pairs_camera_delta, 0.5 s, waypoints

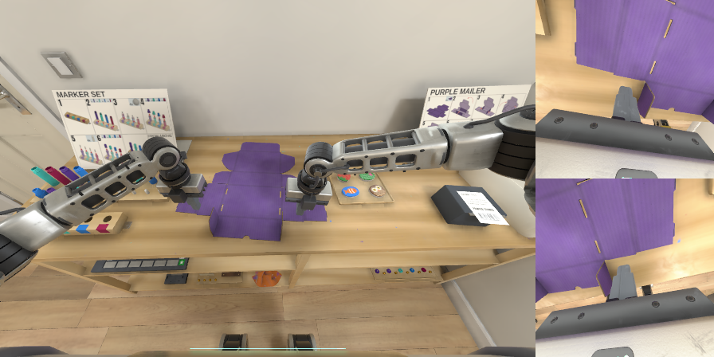R 97 97 539, -6 65 75, 100 9 0, 0. L -222 83 553, 7 66 74, 100 0 -9, 0. Base. Head 0 49. Camera 1342, 0 -66 -75

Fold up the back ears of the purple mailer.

R: position x=+36 y=-92 z=+105 rotation rx=-0.1 ry=+2.4 rz=-2.4 | L: position x=-17 y=-96 z=+107 rotation rx=+0.4 ry=-2.2 rz=+2.5 | base forward=+0 left=+0 turn_left=+0.0
